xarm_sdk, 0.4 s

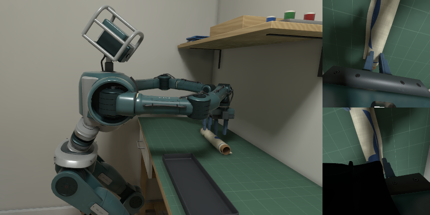R 562 -50 72, 1 1 -100, 100 -2 1, 35. L 548 87 56, 1 -2 -100, -100 1 -1, 16. Base. Camera 68 -1066 396, 18 96 -19, 98 -18 4
right.set_servo_cartesian([561.8, -49.8, 72.2, 179.2, -0.7, 89.1])
right.set_gripper_position(267)
left.set_servo_cartesian([547.7, 87.1, 55.5, -179.3, -1.1, -90.3])
left.set_gripper_position(125)
base.move(0.0, 0.0, 0.0)

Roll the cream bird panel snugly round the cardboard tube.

right.set_servo_cartesian([564.1, -28.7, 72.5, 177.9, -0.7, 89.1])
right.set_gripper_position(506)
left.set_servo_cartesian([587.6, 86.5, 52.5, -179.5, -0.6, -90.3])
base.move(0.1, 0.0, 0.0)
